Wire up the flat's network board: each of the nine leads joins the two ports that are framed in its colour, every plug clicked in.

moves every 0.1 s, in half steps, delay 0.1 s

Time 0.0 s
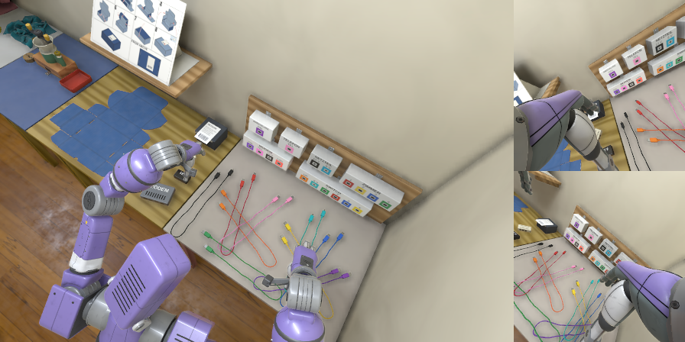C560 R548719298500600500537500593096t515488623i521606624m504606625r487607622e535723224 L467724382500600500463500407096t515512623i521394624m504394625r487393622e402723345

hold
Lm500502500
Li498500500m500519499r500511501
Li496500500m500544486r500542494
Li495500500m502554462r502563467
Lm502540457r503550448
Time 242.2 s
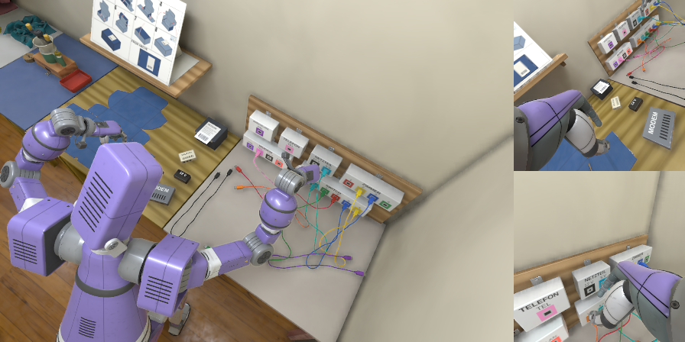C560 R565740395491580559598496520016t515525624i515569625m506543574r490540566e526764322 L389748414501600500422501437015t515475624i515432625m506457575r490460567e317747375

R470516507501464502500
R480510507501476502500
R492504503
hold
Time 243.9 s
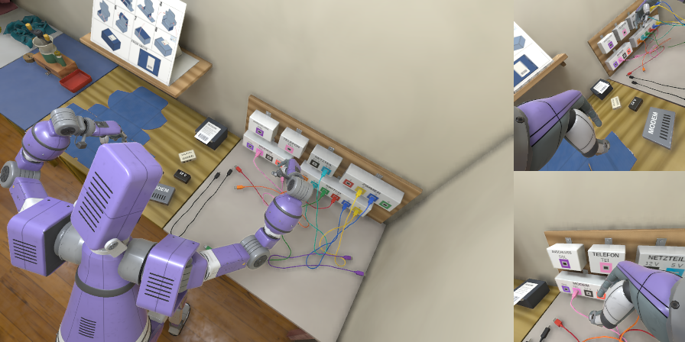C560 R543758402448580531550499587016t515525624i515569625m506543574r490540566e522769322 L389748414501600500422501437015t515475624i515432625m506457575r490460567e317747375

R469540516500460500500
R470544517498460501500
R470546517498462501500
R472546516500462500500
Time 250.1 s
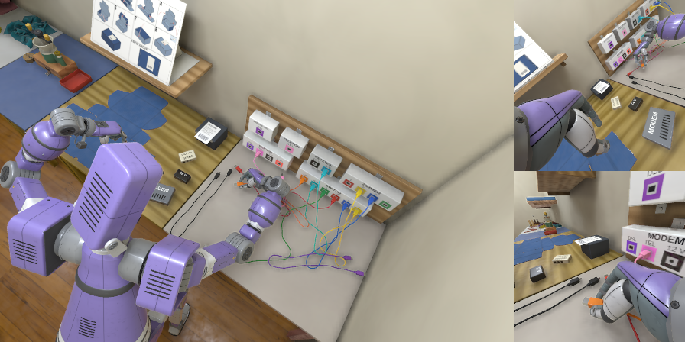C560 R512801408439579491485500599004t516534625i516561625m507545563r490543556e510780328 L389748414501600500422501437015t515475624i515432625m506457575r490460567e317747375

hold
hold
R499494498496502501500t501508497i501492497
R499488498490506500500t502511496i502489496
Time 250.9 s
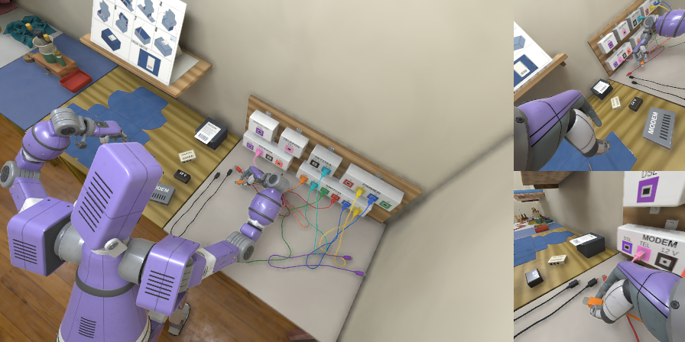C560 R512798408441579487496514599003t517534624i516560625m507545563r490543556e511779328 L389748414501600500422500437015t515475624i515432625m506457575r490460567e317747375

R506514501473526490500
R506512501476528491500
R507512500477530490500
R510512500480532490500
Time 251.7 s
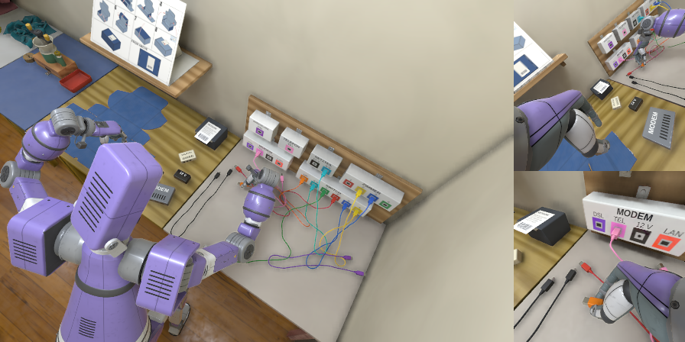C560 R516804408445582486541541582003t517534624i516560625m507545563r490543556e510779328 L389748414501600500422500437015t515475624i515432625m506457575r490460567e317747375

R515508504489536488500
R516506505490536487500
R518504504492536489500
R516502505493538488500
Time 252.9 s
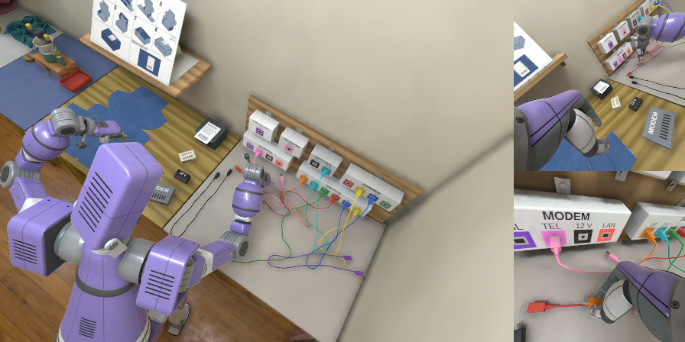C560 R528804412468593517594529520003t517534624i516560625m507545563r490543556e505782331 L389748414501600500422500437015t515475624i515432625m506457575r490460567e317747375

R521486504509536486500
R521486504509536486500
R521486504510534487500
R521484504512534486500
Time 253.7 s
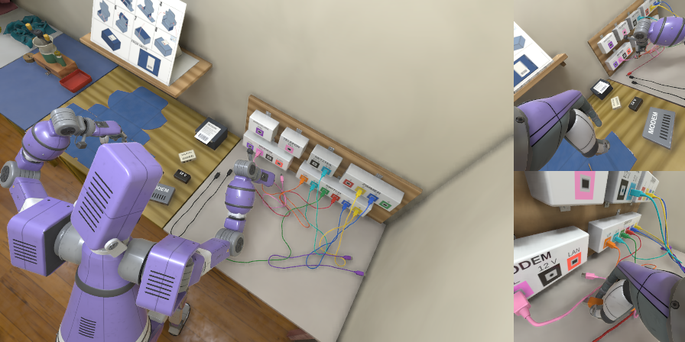C560 R538797415501591541596510474003t517534624i516560625m507545563r490543556e500783334 L389748414501600500422500437015t515475624i515432625m506457575r490460567e317747375

R522476509518530484500
R523476510518528484500
R522480513516526485500
R522484516515522486500
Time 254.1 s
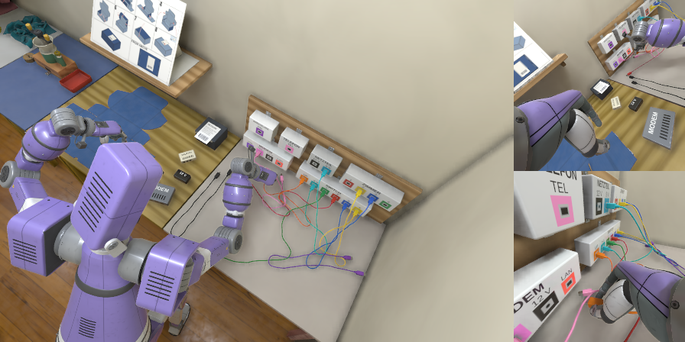C560 R544792417521584550589504456003t517534624i516560625m507545563r490543556e499781337 L389748414501600500422501437015t515475624i515432625m506457575r490460567e317746375

R520490520513514490500
R518496521508508494500
R511500514503504498500
hold
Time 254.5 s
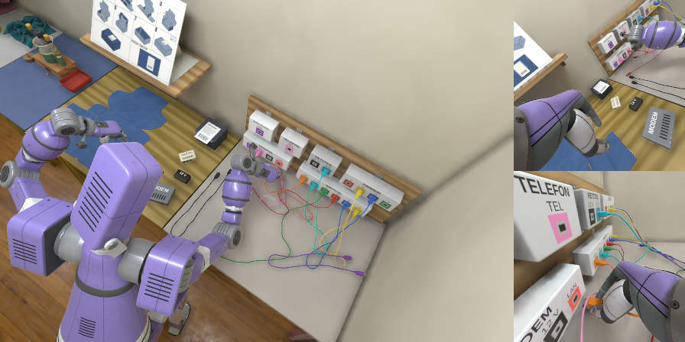C560 R548791421530579553585503447003t517534624i516560625m507545563r490543556e498779340 L389748414501600500422501437015t515475624i515432625m506457575r490460567e317746375

hold
hold
hold
R501500502501500494500
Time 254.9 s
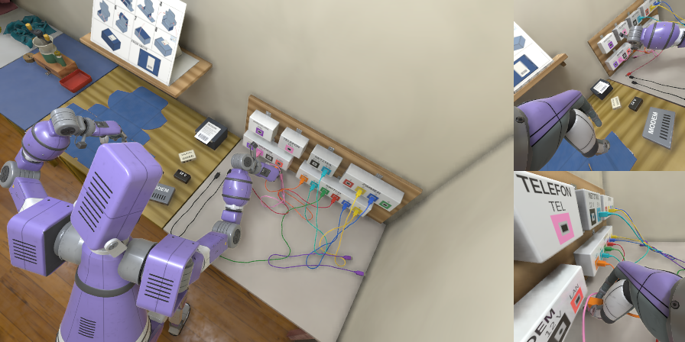C560 R548790421531579553585503447003t517534624i516560625m507545563r490543556e498779340 L389748414501600500422501437015t515475624i515432625m506457575r490460567e317746375

R502500506501500492500
R502500509500500490500
R502498509501500492500
R503500508502500493500
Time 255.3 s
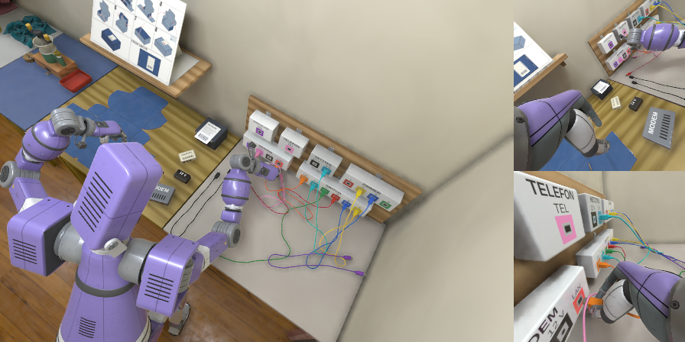C560 R549790423535577554585498447003t517534624i516560625m507545563r490543556e497779340 L389748414501600500422500437015t515475624i515432625m506457575r490460567e317746375

R505500506
R505500506
R505500506
R505500506
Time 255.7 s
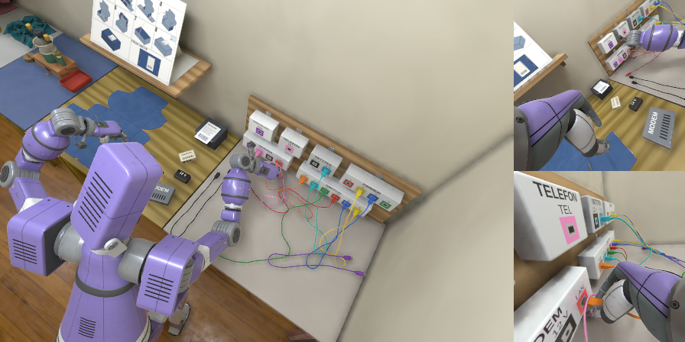C560 R550790424537576554585497447003t517534624i516560625m507545563r490543556e497779341 L389748414501600500422501437015t515475624i515432625m506457575r490460567e317746375

R505500506
hold
Rt503513496i501488496r500501500
Rt504516495i502485495
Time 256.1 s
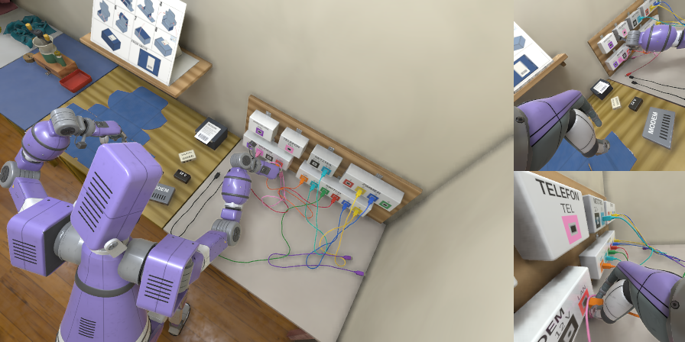C560 R550790425537576554585497447003t516534624i516560625m507545563r490543556e497778342 L389748414501600500422501437015t515475624i515432625m506457575r490460567e317746375

Rt504518494i503483494
Rt504521492i503481493
Rt504523491i504478491
Rt504525489i504476489
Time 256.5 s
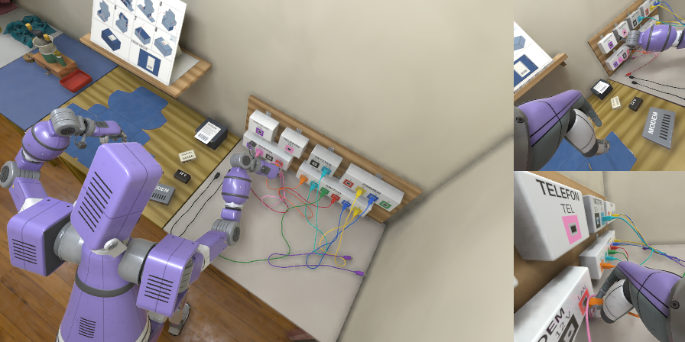C560 R550790425537576554585497447003t516535624i516560625m507545563r490544556e497778342 L389748414501600500422501437015t515475624i515432625m506457575r490460567e317746375

hold
hold
R501498504t503524490i500474488
Rt504525489i500472487
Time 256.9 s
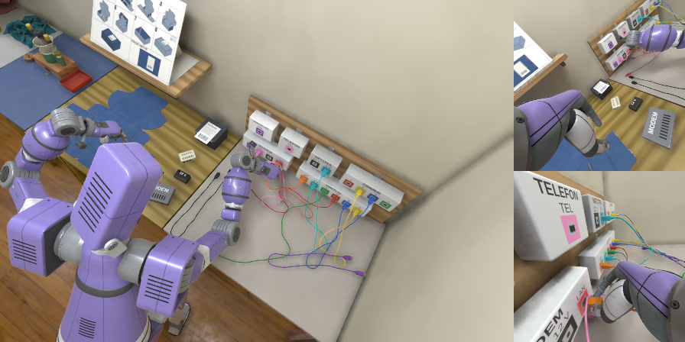C560 R550790425537576554585497447002t517536624i520560625m507545563r490544556e497778342 L389748414501600500422501437015t515475624i515432625m506457575r490460567e317746375

R499498508t505529486i502469484
R500500513t505530486
R502500513i506470485
R504500515
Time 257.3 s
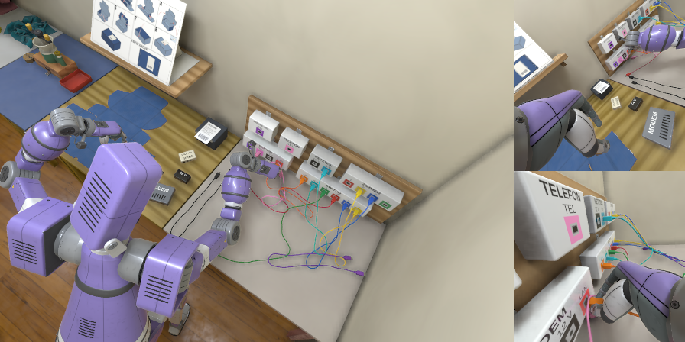C560 R550790426537576554585497447002t517536624i516560625m507545563r490544556e497778343 L389748414501600500422501437015t515475624i515432625m506457575r490460567e317746375

R505500516t506530486
R506502518
hold
R504500515t503530486
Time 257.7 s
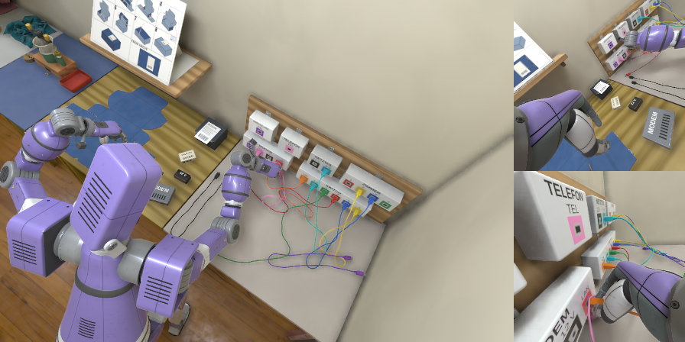C560 R550790426537576554584497446002t516536624i516560625m507545563r490544556e497777344 L389748414501600500422501437015t515475624i515432625m506457575r490460567e317746375

hold
hold
hold
R499502506t505526489i505473488
R497502500t502511496i502488496
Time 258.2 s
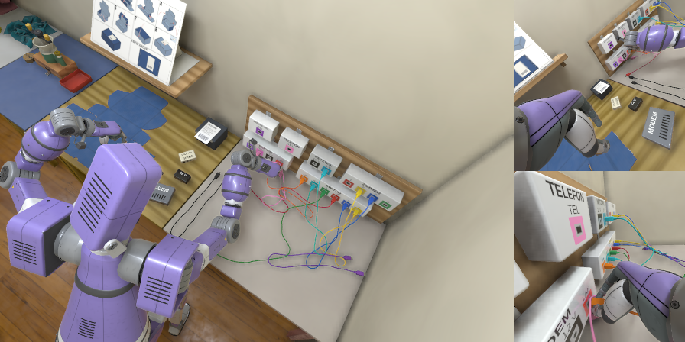C560 R551790427537576554584497446001t513536623i515561625m507545563r490544556e497777344 L389748414501600500422501437015t515475624i515432625m506457575r490460567e317746375

R497502500500498500500t500499500i500500499
R497502500t499499500i500501500
R495504494506500498500t499498500i500501500
R495508486514500495500t499498500i500501500
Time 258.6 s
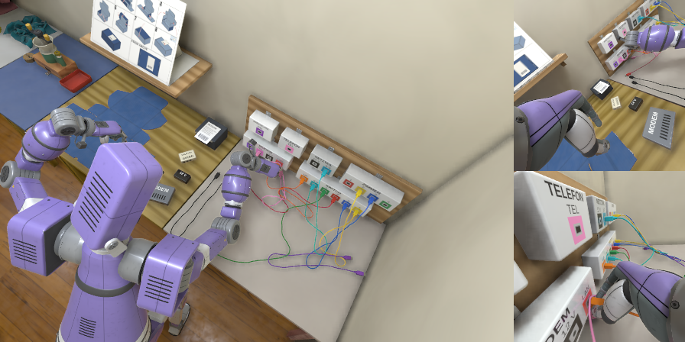C560 R550790427537575554585497447005t514535624i515564625m507545563r490544556e497778343 L389748415501600500423501437015t515475624i515432625m506457575r490460567e317746375

R493510480517500492500t500496500i500502500
R493508480517502492500
R493508480517502492500i500500499
R494510482515502494500i500499500e504524465
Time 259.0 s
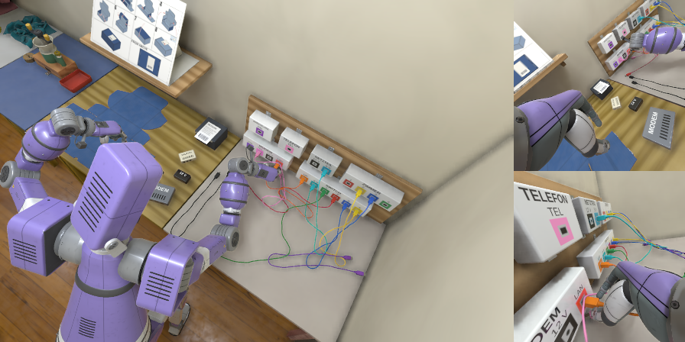C560 R549791423541567562584499446010t514531624i515566625m507545563r490544556e496784335 L389748414501600500422501437015t515475624i515432625m506457575r490460567e317747375

R496506488509500496500t500498500m500499504r500498503
Rt501498500m500498507r500499505
Rt501498501i500501500m500500505r500499505
Rm500500503r500499505
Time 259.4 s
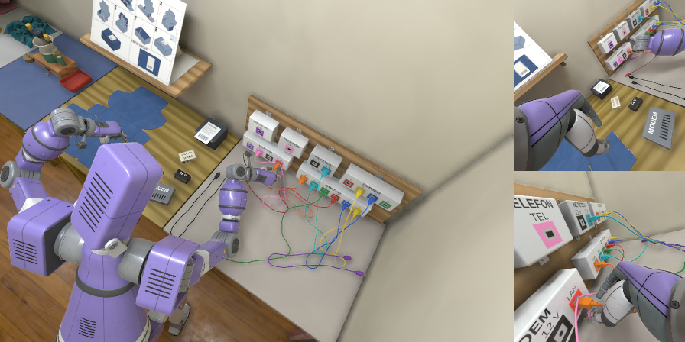C560 R548792421542562566584500446010t514529624i515565625m507543567r490542559e497786332 L389748414501600500422501437015t515475624i515432625m506457575r490460567e317747375

Rm499500502r500499504
Rr500499504
Rm500500502
Rm500500502
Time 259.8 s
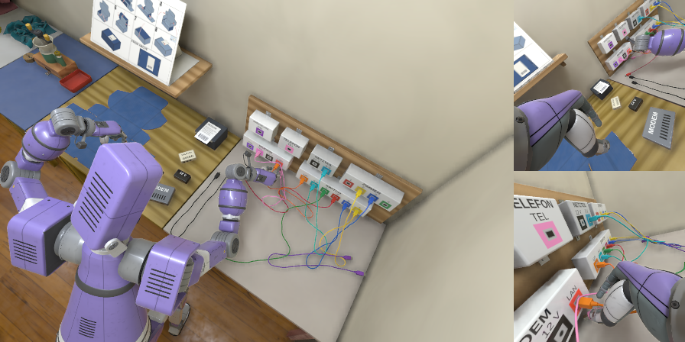C560 R548792421542562566584500446012t514528625i515566625m506543570r490541565e497786332 L389748414501600500422501437015t515475624i515432625m506457575r490460567e317747375

Rm500500502
R497498502m500500502
R495496504t501504500i500498500m500501503
Rt501506500i500495500
hold
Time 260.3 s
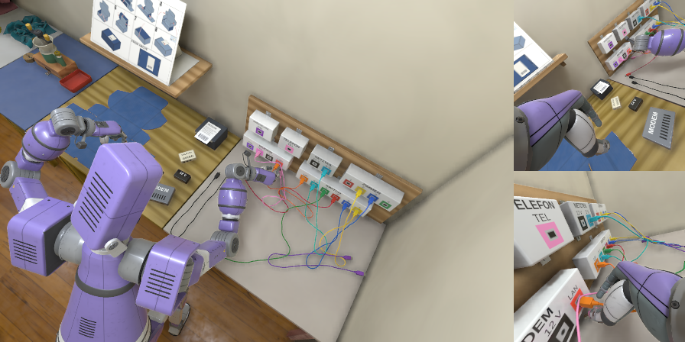C560 R547792422542562566584500446009t515530625i515565625m506543574r490541566e497786333 L389748414501600500422501437015t515475624i515432625m506457575r490460567e317747375

Rt500505500i500495500
Rt500505500i501495500
Rt500505500i501495500
Rt500505500i501495500
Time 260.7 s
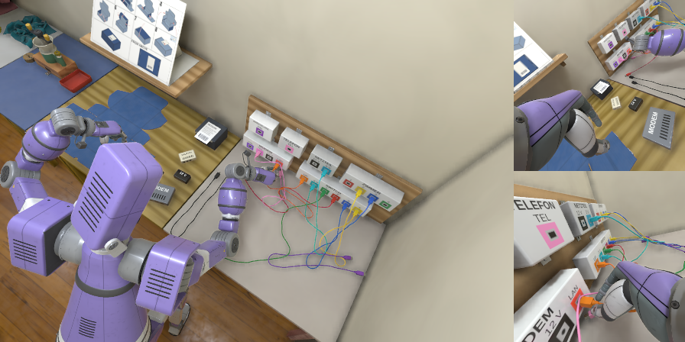C560 R547792422542562566584500446000t515536625i516559626m506544575r490541566e496786333 L389748414501600500422501437015t515475624i515432625m506457575r490460567e317747375

Rt500500499i500495500
Rt500506498i500494498m500500499
Rt502517493i503485493m500500497r500500498
Rt503528488i504477488r500500497
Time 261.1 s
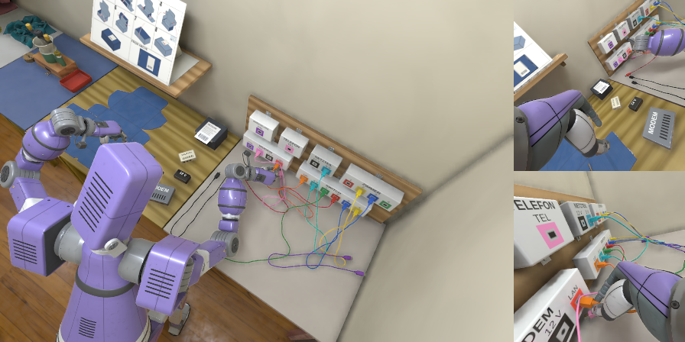C560 R547792422542562566584500446000t515538624i516556625m506544573r490541565e496786333 L389748414501600500422501437015t515475624i515432625m506457575r490460567e317747375

Rt503530487i505473487m500500497
Rt503528487m500500497r500500497
Rm500500497r500500497
Rt504519491i504480490m500500497
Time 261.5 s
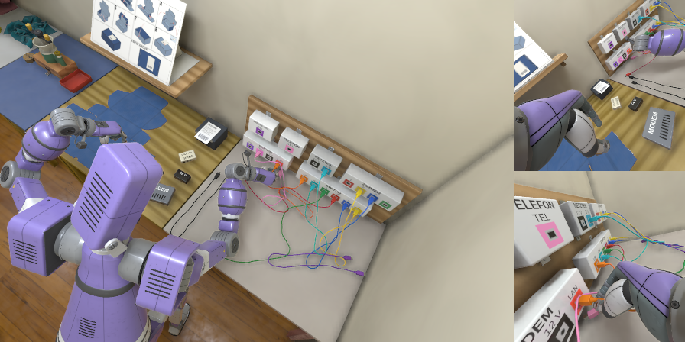C560 R547792422542562566584500446000t513545622i517552625m506544569r490541561e496786333 L389748414501600500422500437015t515475624i515432625m506457575r490460567e317747375

Rt503511496i502487495m500500497r500501497
Rt504508497i502490496m500500497
Rm500500497r500501497
R503498500t503511496i502488495m500500497
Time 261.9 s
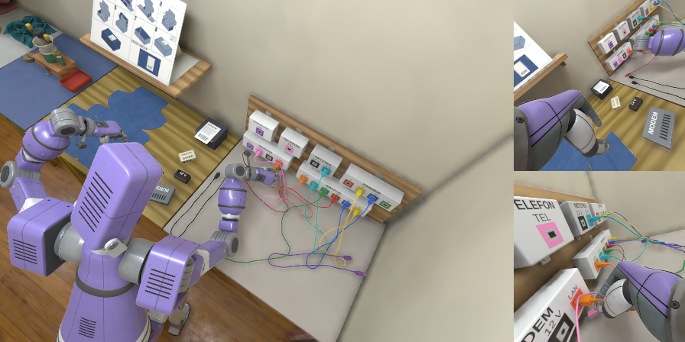C560 R547792422542562566584500446000t513544623i517553625m506544566r490542558e496786333 L389748414501600500422501437015t515475624i515432625m506457575r490460567e317747375

R505498504t503514495i502485494r500501498
R505498506t504516493i503483492m500501498
R506498511t505519492i504481491
R505498514t505522490i504478489
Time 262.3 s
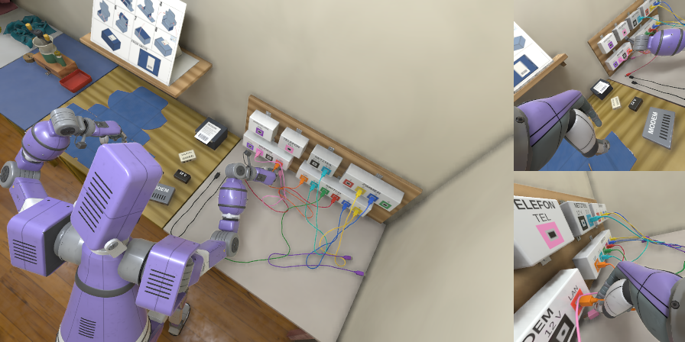C560 R548792422542562566584500446000t513544623i517552625m507545563r490543556e497786333 L389748414501600500422501437015t515475624i515432625m506457575r490460567e317747375

R506498518502500499500t506524488i505476487
R508498521
hold
hold
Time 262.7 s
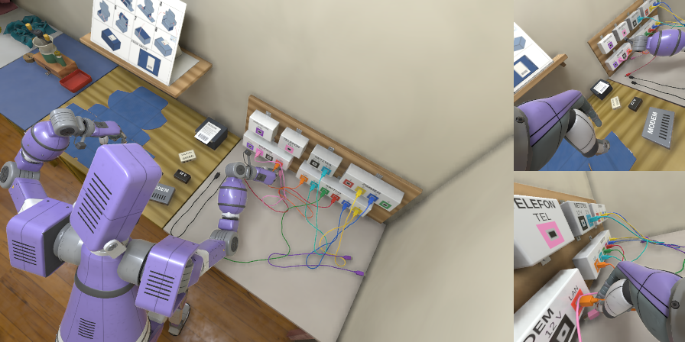C560 R548792422543562565583500445000t511545622i517552624m506545563r490543556e496785334 L389748414501600500422501437015t515475624i515432625m506457575r490460567e317747375

Rt507523489
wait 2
R507502520
R506508518
R506508518
hold
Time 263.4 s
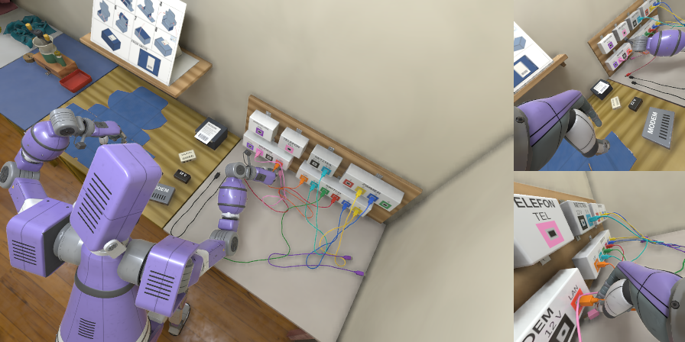C560 R548792422543562565583500445000t511545622i517552624m506545563r490543556e496786334 L389748414501600500422501437015t515475624i515432625m506457575r490460567e317747375

hold
hold
hold
R506502515
R508504517
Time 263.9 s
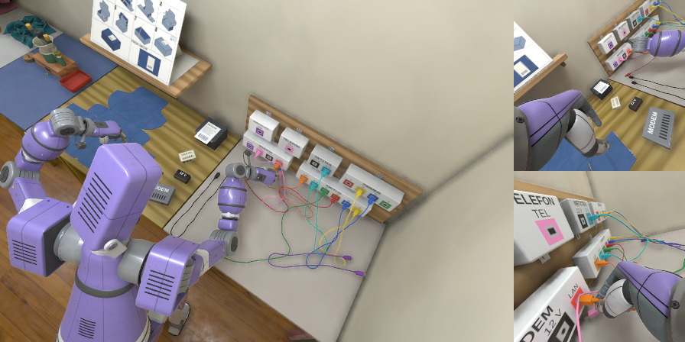C560 R548793422543562565583500445000t511545622i517552624m506545563r490543556e496786334 L389748414501600500422501437015t515475624i515432625m506457575r490460567e317747375

hold
hold
hold
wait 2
R506500518
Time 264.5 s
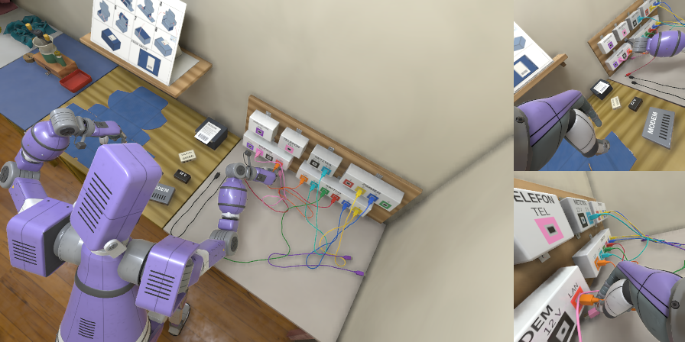C560 R548793423543562565584500445000t511545622i517551624m506545563r490543556e496785334 L389748414501600500422501437015t515475624i515432625m506457575r490460567e317747375

R508500521
hold
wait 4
R508496521
R510496523
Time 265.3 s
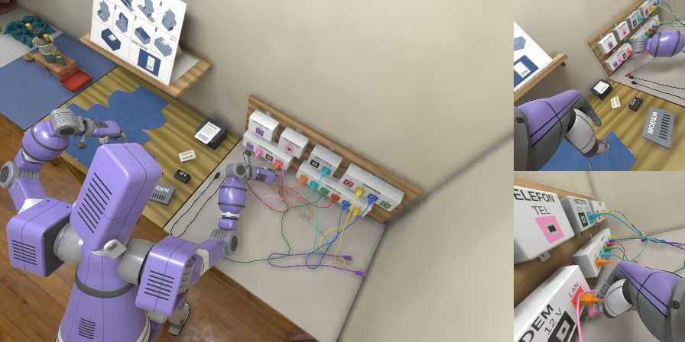C560 R548794423543562565583500445000t510545622i517551624m506545563r490543556e496785335 L389748414501600500422501437015t515475624i515432625m506457575r490460567e317747375

R511496524
R510496523
hold
hold
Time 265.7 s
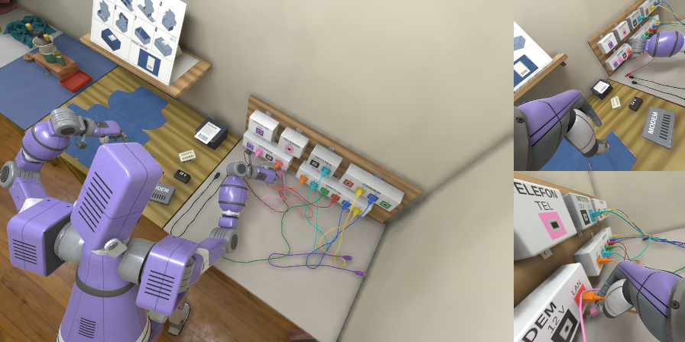C560 R549794425543563565583500445000t511545622i517551624m506545563r490543556e495784336 L389748414501600500422501437015t515475624i515432625m506457575r490460567e317747375

hold
hold
R501502502500500500500
hold
hold
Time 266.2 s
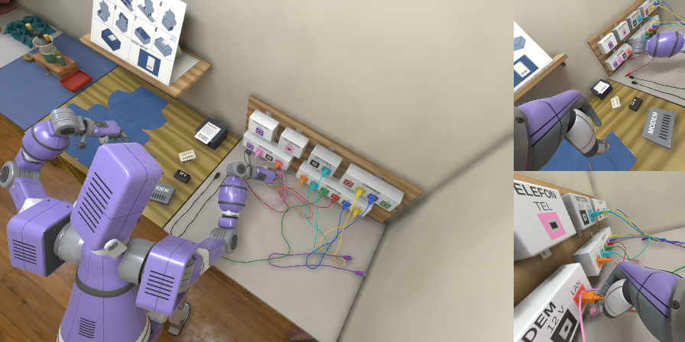C560 R549795424543562565583500445000t511545622i517551624m506545563r490543556e495785336 L389748414501600500422501437015t515475624i515432625m506457575r490460567e317747375

hold
hold
R501498502
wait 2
R502498499i504478488
Rt507514494i503486493m500500502r500499502
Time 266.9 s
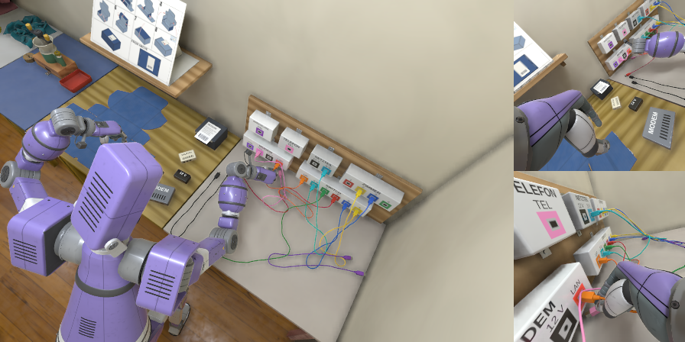C560 R549795424543563565583500445000t511545622i517551624m506545563r490543556e495785336 L389748414501600500422500437015t515475624i515432625m506457575r490460567e317747375

R503498498t505496500i500502499m500497505r500498506
Rt503484502i496513501m500497509r500498508
R502488499t502484502i494515501m500499509r500498507
R499486496502498499500i496515501m500501508r500500505
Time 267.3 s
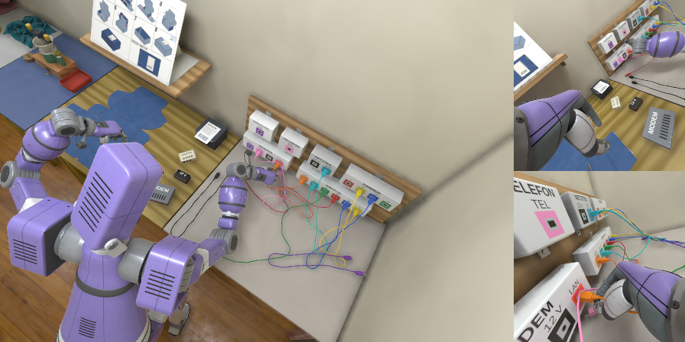C560 R549795424543562565583500445000t514536623i517558625m507542570r490540563e495785335 L389748414501600500422501437015t515475624i515432625m506457575r490460567e317747375

R498488494i498506500m500501504r500500502
R500488493t500498500i500501500m500501501
R499492496i500498500
hold
